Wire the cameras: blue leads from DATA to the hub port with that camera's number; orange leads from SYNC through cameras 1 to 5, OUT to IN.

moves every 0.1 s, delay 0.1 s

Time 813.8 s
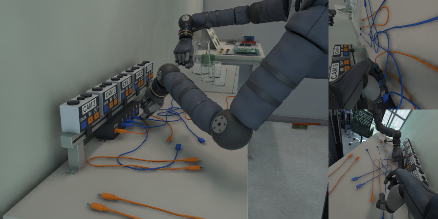C518 R530566594516598493469498405016t517525606i517568608m507544574r490541566l479539559e602508609 L482596513436577499478481404000t518463606i519446608m506455563r490457556l478458551e540567422

hold
hold
hold
hold
L498500500
L495500501501501501500
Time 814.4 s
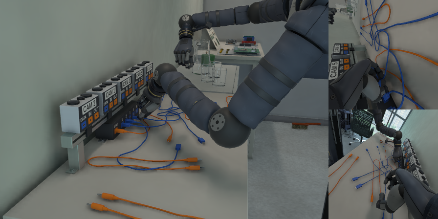C518 R530566594516598493469498405016t517525606i517568608m507544574r490541566l479539559e602508609 L481596513436577499478481404000t518463606i519446608m506455563r490457556l478458551e540567423

L492499502
L490499501
L489498501500499501500
R499500500 L487498500
hold
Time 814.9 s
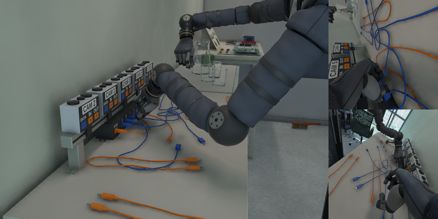C518 R530566594516598493469498405016t517525606i517568608m507544574r490541566l479539559e602508609 L479596514436577500477481404000t519463605i519446607m506455563r490457556l478458551e539566423

L488498499
hold
hold
L486498500t499493498i501507498
L484498500i501507497
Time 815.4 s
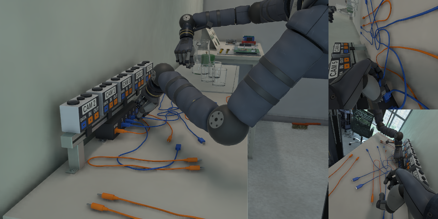C518 R530566594516598493469498405016t517525606i517568608m507544574r490541566l479539559e602508609 L479595514436577500477481405000t519463605i519446607m506455563r490457556l478458551e539566423

L483498499
L485497499m500499499l500500499
hold
hold
L491497500
L497497500
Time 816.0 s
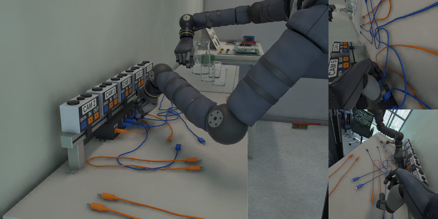C518 R530566594516598493469498405016t517525606i517568608m507544574r490541566l479539559e602508609 L478596513436577500477481405000t519462605i519446607m506454562r490457556l478458551e538565423

L500498500500500500500
L503499500
L503499500
Lt500493497
L502500500t501496497i501503497m500501503r500501502l501500501
Lt500501499i500497499m500500505r500501504l501502505
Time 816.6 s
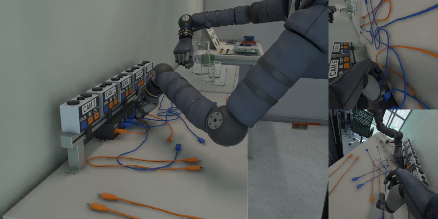C518 R530566594516598493469498405016t517525606i517568608m507544574r490541566l479539559e602508609 L479596513436577500477481405000t517462606i519446608m506455562r490457556l478458551e539566423

Lt500505501i499492500m500501509r500503507l500502506
Lt500506501i499492500m500501505r500502507l501502507
Lm500500503r500501505
Lt500502500i500499500m500500502
Lr500500502l500500501
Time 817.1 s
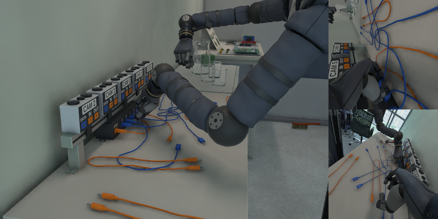C518 R530566594516598493469498405016t517525606i517568608m507544574r490541566l479539559e602508609 L479596513436577500477481405007t517469607i518438608m507456571r490460565l479461559e539566423

Lm500500502
Lt500499500m500500502
L501499500
L505494499
L510488497
L516482495
L520479495t500504500i499496500e495497488
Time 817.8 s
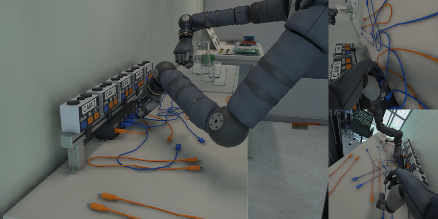C518 R530566594516598493469498405016t517525606i517568608m507544574r490541566l479539559e602508609 L482592513436577500477481405006t517468607i518438608m507456574r490460566l479461560e540567421

L518482495e493495489
L512488496
R500500500 L506495498
L502499500t500501500
hold
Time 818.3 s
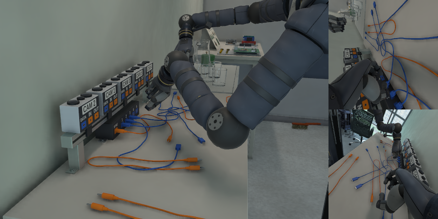C518 R530566594516598493469498405016t517525606i517568608m507544574r490541566l479539559e602507609 L489585511436577500477481405012t517472607i517434608m507456574r490460566l479461560e538565418

hold
R500501503500507500500 L507494500500503500500
R499503508500514500500t500502500i500497499 L516488502500506502500
R498506515499521500500i500498500 L525483507500509503500
R495509521498526500500t500502500i500498499 L531481512501512504500
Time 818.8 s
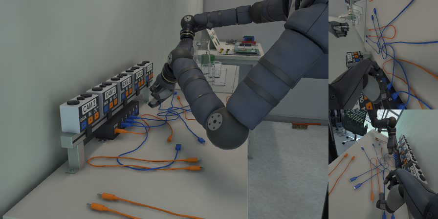C518 R529567597515598490452498412013t517527606i517566607m507544574r490541566l479539559e606507609 L495581512434575505470481407012t517472607i517434608m507456574r490460566l479461560e538565418

R491513524498527500500i500500501 L533481516501514505500
R487516525499526500500 L532482518501514505500
R483519524499525500500 L530483520501515504500
R480522523499523500500e491504499 L529484520501515505500
R475525521500520501500i500500499 L529485521501515505500
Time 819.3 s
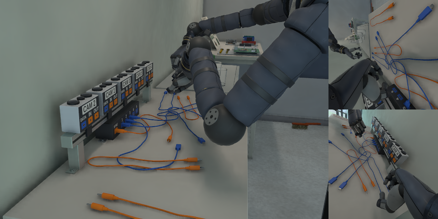C518 R521577610509598480417496444012t517528606i517566608m507544574r490541566l479539559e606509609 L512572523432569525448478417012t517472607i517434608m507456574r490460566l479461560e536564422

R471527519500517501500 L529485522502516504500
R470530516500514500500 L526486521502516504500
R470529513500510501500 L524489519502515504500
R476523508500506501500 L517492514502512503500
R483515504501503500500 L510495508502509502500
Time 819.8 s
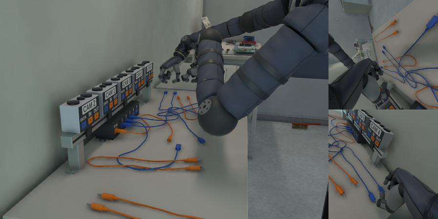C518 R506591618503598478407495465012t517528606i517566607m507544574r490541566l479539559e591518605 L525565534436562545430476433012t517472607i517434608m507456574r490460566l479461560e533561428

R491507501501501500500 L505497503
L502499500
hold
hold
R500505500
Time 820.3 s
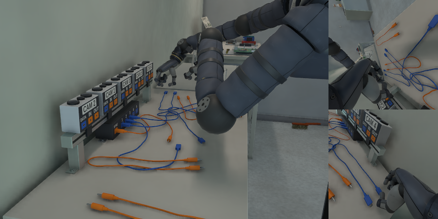C518 R504593618503598479406495466012t517528606i517566607m507544574r490541566l479539559e588520603 L526564535437561548427476436012t517472607i517434608m507456574r490460566l479461560e533561429

R500510500
R500515500
R500518500
R499515499
R500510499
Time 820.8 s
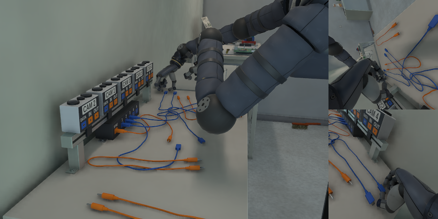C518 R504600618503598479406495466012t517528606i517566607m507544574r490541566l479539559e585524601 L526564535437561548427476436012t517472607i517434608m507456574r490460566l479461560e533561428

R500505500
Rt500499501
hold
Rt500503501i500496500
Rt500504501
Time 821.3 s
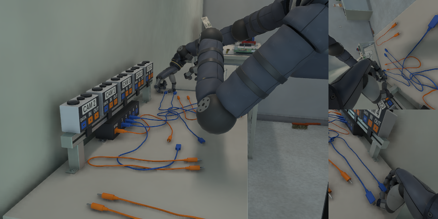C518 R504601618503598479406495466011t518528605i517566607m507544574r490541566l479539559e584525600 L526564535437561548427476436012t517472607i517434608m507456574r490460566l479461560e533561428

Ri501495500
Ri501495500
Rt500502501i501495500
Rt500499500i500499499
Rt500502499i500498498m500500498r500500498l500501499
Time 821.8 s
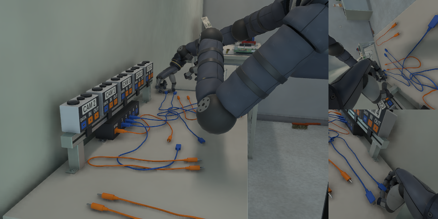C518 R504601618503598479406495466006t518531606i518560608m507544574r490541566l479539559e584525600 L526564535437561548427476435012t517472607i517434608m507456574r490460566l479461560e533561428

Rt500505498i500495497m500500497r500500497l501500497
Rm500500497l501500497
Rt500505499i501493498m500500497r500500497l501500497
Rt500505499m500500497r500500497
Ri501493497m500500497l500500498
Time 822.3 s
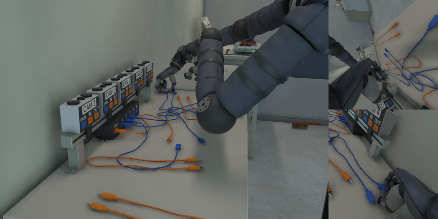C518 R504601618503598479406495466004t518533605i518560608m507544569r491540561l479539555e584525600 L526564535437561548427476435012t517472607i517434608m507456574r490460566l479461560e533561428

Rt500506498m500500497r500500497l500500498
R501501499
R508493495500499500500t501506498m500500497r499501497l500501498 L499501500
R515483490500498500500 L499503500
R522472478500497500500t501504499i501495498m500501497e541473518 L501504500
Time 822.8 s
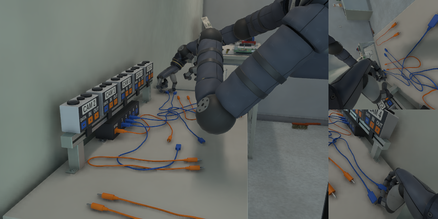C518 R507598616503598479407496464003t517533606i518560608m507544565r490541557l479540552e591522603 L526565535437562548427476436012t517472607i517434608m507456574r490460566l479461560e533561428

R525467463500495500500t501502499i501497499m500501499r500502499l500501499e545469516 L502504500500501501500
R523469452499494500500m500500501r500501500l500501500e538473512 L501504499
R517474446499493500500t501503498i501496498m500500501 L500505499500500500500
R512481443499492500500t501504498i501495497 L499506500
R509484442499492500500i501494497m500501499r500501499l500501499 L499505500
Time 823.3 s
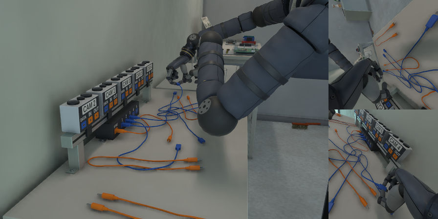C518 R517584592505598480411495454004t518533606i519560608m507544564r490542557l478541552e608510609 L526567535437561548427476436012t517472607i517434608m507456574r490460566l479461560e534562427

R507488441499492500500t501505498 L500505500
R505489440500492500500t501506497i501493496 L501505500
R504492439500492500500t501505498i501494497m500500499 L500506499
R502495439499492500500t501504498i500495498 L500505499
R501499442499492500500t501502499i500497499e480503498 L500505500
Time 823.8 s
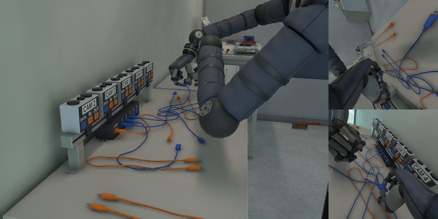C518 R521579560508598480419495442004t518533606i519559608m507545563r490543556l478542551e607509609 L526570535437561548427475436012t517472607i517434608m507456574r490460566l479461560e535563426

R499501447500492500500m500499502r500500501l501499501e475502497 L500505500
R499503460500493500500r500499502l501499502e478505496
R499505475499495500500t500502499m500499502 L500502500e504503499
R501505489 L500501500
R501502497
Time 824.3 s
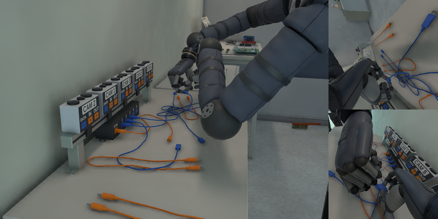C518 R521580542510598481425495434004t518533606i518560608m507544565r490542558l479541553e597512607 L526572535437561548427476436012t517472607i517434608m507456574r490460566l479461560e536563426

R500500500500500500500
hold
hold
L499503501500502500500
L497506502500503501500
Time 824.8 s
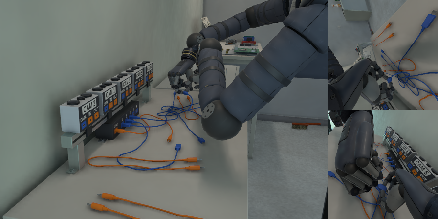C518 R521580542510598481425495434004t518533606i518560608m507544565r490542558l479541553e597512607 L526572536438561549427476437012t517472607i517434608m507456574r490460566l479461560e536563426

L496510503500505501500
L495512504499506501500
L494513504499506501500
L495512504499506501500t500499500
L496510502500505500500t500497499i500503499r500500499l500500499
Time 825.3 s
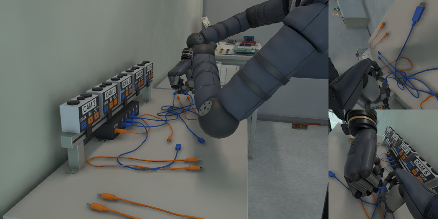C518 R520580542510598481425495434004t518533606i518560608m507544565r490542558l479541553e597512607 L524578538442561554421473445012t517472607i517434608m507456574r490460566l479461560e534562425

L498506501500504500500t500498500i500502500r499500500l501500500
L499503501t500498499i500502499r500500499
Lt500499500i500501500r500500501
Lt500499499i500502499r500500499
Lt501497499i501505499m500500497r500500497l500500498
Lt500497501i500503501m500500501r500499500l499500500
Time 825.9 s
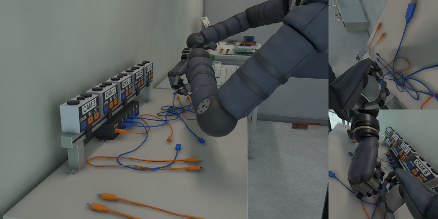C518 R521580542510598481425495434004t518533606i518560608m507544565r490542558l479541553e597512607 L523580538443561556419473447007t518469605i518437607m507456574r490460566l479461559e533561425

Lt500499501i500500501m500500501r500500501
L499499500t500497499i500502499m500500499r500500499l500500499
L498499502t500501500i500501500m499500500r500500501l501500500
L497499503t500499499i500503499m500500499r500500499l501500500
Lt500501501i500500501m500500502r500500501l500500501
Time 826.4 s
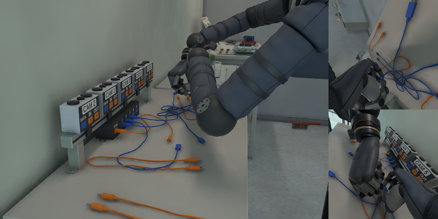C518 R521580542510598481425495434004t518533606i518560608m507544565r490542558l479541553e597512607 L522580539443561556419473447003t518466606i518441607m506456573r490460565l479461559e533561426

Lt500497499i500502499m500500499r500500499l500500499
Lt500497501i500503501m500500501r500500501l500500501
Lt500496501i501504501
Li501504501
Lt500501500i500501500
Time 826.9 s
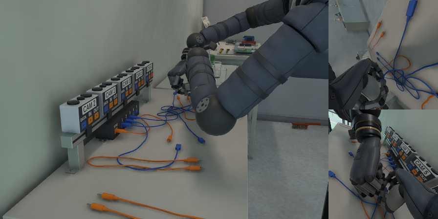C518 R521580542510598481425495434004t518533606i518560608m507544565r490542558l479541553e597512607 L522580539443561556419473447000t518463607i519444609m506456574r490460566l479461560e532561426

Lt500500499i500502498r500500499l500500499
Lt500498498i500504497m500500497r500500497l501500497
Lt500498498i500503498
Li501504499m500500497r500500497l501500497
Lt500497499i501504498m500500497r500500497
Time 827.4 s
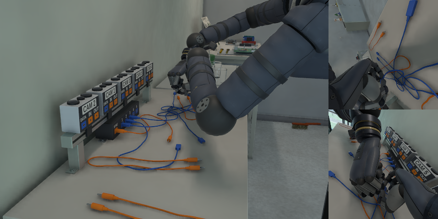C518 R520580542510598481425495434004t518533606i518560608m507544565r490542558l479541553e597512607 L522580539443561556419473447000t518463606i519445608m507456571r490460563l479461557e532561426

Lm500500497r500500497l500500498
Lm500500497l500499498
Rt501501499m500500501 Lm500500497r500499498
Rt500501500i500499500 Li500504498m500500497l500499498
Rt500499500i500501500m500500499 Lm500499498r500499498
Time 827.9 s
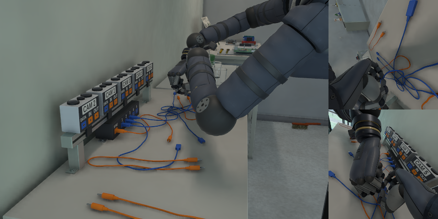C518 R520580542510598481425495434004t518533606i518560608m507544566r490542558l479541553e597512607 L522580539443561556419473447000t518463606i519445608m507456566r491459559l479460554e532561426

Rt500498500i500502500m500500499 Lt500496498i501505498m500499498
Rt500496501i500503499 Lr499499498l500499499
Rt500495501i500504500
Rt499495500i499507500m500500504r500500502l500499502 Li501505497r499499499l500499499
Ri499505500m500500506r500500504l500499504 Lt501495498m500500499r500499499
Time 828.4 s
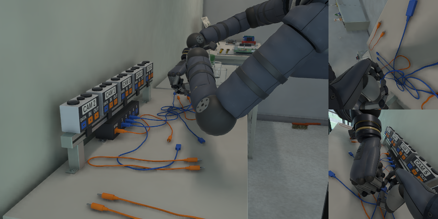C518 R521580542510598481425495434013t518527607i518566608m507544566r490542559l479541553e597512607 L522580539443561556419473447000t517463606i519445608m507455564r490458557l478459552e532561426

Rm500500506
Rt500499500m499500505r500500503l500500503 Lr500499499
hold
Rm500500502r500500502l500500502
R501498501
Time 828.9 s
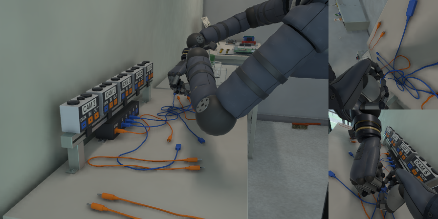C518 R521580542510598481425495434016t517525606i517569608m506544573r490542564l478540558e597512607 L522580539443561556419473447000t518463606i519445608m507455563r490457556l478458551e532561426

R501491507m500500501r500499501
R502484517501500500500r500499501l501499501
R505480532
R509480545501500500500r500499501 L500500499500499500500
R511484553 L499501494500495500500
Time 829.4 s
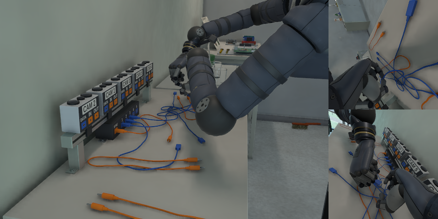C518 R523573555510598482425496434016t517525606i517569608m506544574r490541565l479539560e606508609 L522580539443561556419473447000t518463606i519445608m507455563r490457556l478458551e533561426

R512488554501500499500 L496503487500489499500
R512490554 L488506481500482499500
R512491554501500500500 L479509478500478499500
R513493555502500500500 L473511478500476499500
R513495555 L471512480500476499500
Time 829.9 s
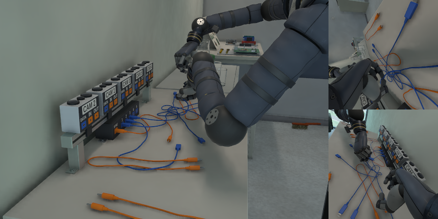C518 R529567584510598484425497434016t517525606i517569608m506544574r490540566l479539560e617504610 L514583529430562535440475424000t518463606i519445608m507455563r490457556l478458551e539566420

R512496553 L468514482500476499500
R511496548501500500500 L466516485500478499500
R509497537 L465517489500480499500
R506499524502500499500 L466517493501483499500e510505510
R503500512 L474514496501488500500
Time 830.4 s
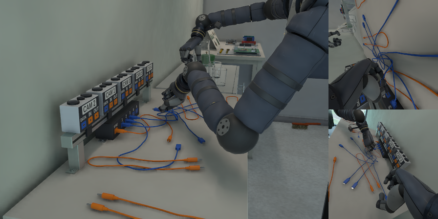C518 R534566607510598485425498434016t517525606i517569608m506544574r490540566l479539560e619503610 L495592520423564506473476407000t518463606i519445608m507455563r490457556l478458551e545570422

L484510499500494500500
L492506501
L495502501500499500500
hold
L500500500
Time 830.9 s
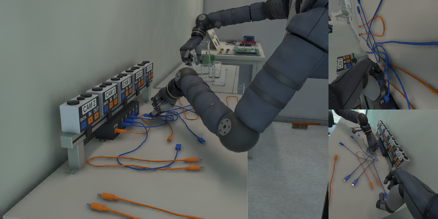C518 R535566608511598486425499434016t517525606i517569608m506544574r490540566l479539560e619503610 L490595520423564501479476405000t518463606i519445608m507455563r490457556l478458551e546570424

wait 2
L494500502
L489499503501500499500
L486499503501500498500
L488499503
L490499503500500499500
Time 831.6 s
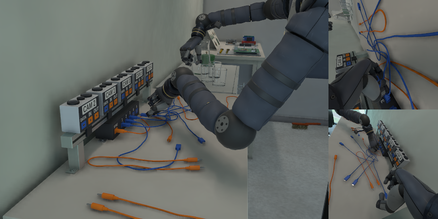C518 R534566608511598486425499434016t517525606i517569608m506544574r490540566l479539560e619503610 L486595521424565502478478405000t518463606i519445608m507455563r490457556l478458551e543568426

L492499502500500499500
hold
hold
hold
L500501500498498501500
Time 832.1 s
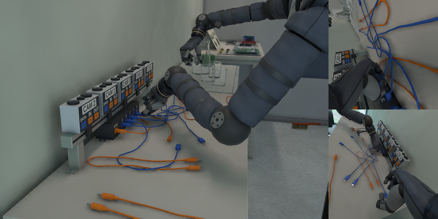C518 R534566608511598486425499434016t517525606i517569608m506544574r490540566l479539560e619503610 L483595522425566502478478405000t518463606i519445608m507455563r490457556l478458551e541567427

L499501500496495501500
L499500501496495501500
L500499501497496501500
L500500500498497501500
hold
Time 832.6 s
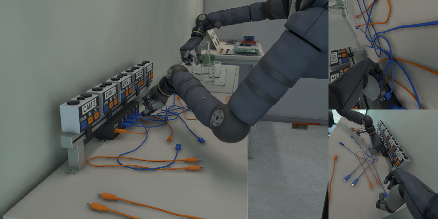C518 R535566608511598486425499434016t517525606i517569608m506544574r490540566l479539560e619503610 L483595522424565493485472405000t518463606i519445608m507455563r490457556l478458551e542567431

hold
hold
L498499501500501501500
L495499501
L492499501
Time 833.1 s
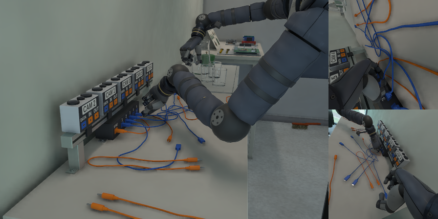C518 R535566608511598486425499434016t517525606i517569608m506544574r490540566l479539560e619503610 L482595522423564493485472405000t518463606i519445608m507455563r490457556l478458551e542567431

L490498500
L488498500
L486499499500499501500
L486500498
hold
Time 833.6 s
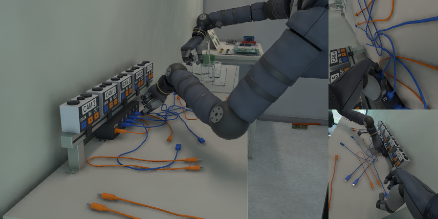C518 R535565608510599486425499434016t517525606i517569608m506544574r490540566l479539560e619503610 L481594523423564493485472405000t521462605i519444607m507455563r490457556l478458551e541566432

hold
L485502496
L484502496t497494498i501508497
L482502496500499501500
L482503495
